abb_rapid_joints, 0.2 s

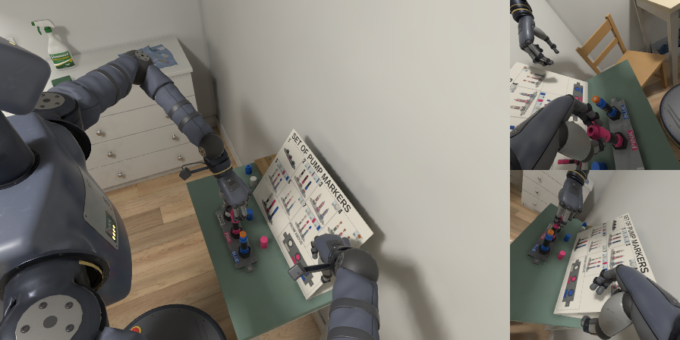R joints 75 52 -93 99 97 -44 -31, 519 -156 202, 0 0 -100, 34 94 0, 45, tips 15 16 124, 23 77 125, 6 77 125, -10 40 66, -22 40 60. L joints 77 54 -113 115 75 -27 -13, 401 128 126, 0 1 -100, -26 97 1, 17, tips 15 -30 124, 24 -62 125, 5 -63 125, -10 -42 57, -22 -42 51. Torso joints 823. Camera 243 -423 929, 26 63 -73, 91 -41 -3
T_ROB_R: MoveAbsJ [75.4,52.0,-92.6,99.0,97.1,-44.1,-31.2], vmax, fine, tool0;
T_ROB_R: g_MoveTo 45.5;
T_ROB_R: Set_thumb [14.9,16.3,124.2];
T_ROB_R: Set_index [23.5,76.7,125.4];
T_ROB_R: Set_middle [6.4,76.8,125.4];
T_ROB_R: Set_ring [-9.6,40.4,65.5];
T_ROB_R: Set_little [-21.6,39.5,59.5];
T_ROB_L: MoveAbsJ [76.6,53.8,-113.2,115.1,75.0,-27.4,-13.0], vmax, fine, tool0;
T_ROB_L: g_MoveTo 17.2;
T_ROB_L: Set_thumb [15.3,-30.3,124.3];
T_ROB_L: Set_index [23.6,-62.0,125.0];
T_ROB_L: Set_middle [5.3,-62.9,124.8];
T_ROB_L: Set_ring [-10.2,-41.5,56.8];
T_ROB_L: Set_little [-21.7,-41.8,51.0];
Set_torso [823.0];

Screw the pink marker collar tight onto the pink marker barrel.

T_ROB_R: MoveAbsJ [75.5,52.0,-92.6,99.0,97.1,-44.1,-31.1], vmax, fine, tool0;
T_ROB_R: Set_thumb [15.0,16.4,124.3];
T_ROB_R: Set_index [23.9,76.5,125.3];
T_ROB_R: Set_middle [6.4,76.7,125.3];
T_ROB_R: Set_ring [-9.6,40.4,65.2];
T_ROB_R: Set_little [-21.2,39.5,58.9];
T_ROB_L: MoveAbsJ [78.3,51.2,-113.5,109.9,98.0,-31.4,-44.0], vmax, fine, tool0;
T_ROB_L: g_MoveTo 2.8;
T_ROB_L: Set_thumb [17.0,-52.1,117.4];
T_ROB_L: Set_index [22.1,-52.3,122.2];
T_ROB_L: Set_middle [5.3,-52.7,120.5];
T_ROB_L: Set_ring [-10.4,-41.7,56.8];
T_ROB_L: Set_little [-21.3,-41.8,50.7];
